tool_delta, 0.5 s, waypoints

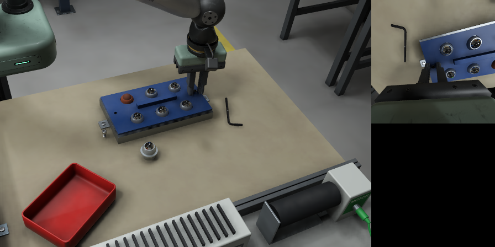R 90 706 809, 0 100 0, -96 0 -29, 16. Camera 751, 7 71 70, 100 -9 0

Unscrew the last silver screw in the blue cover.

R500500499500500627500
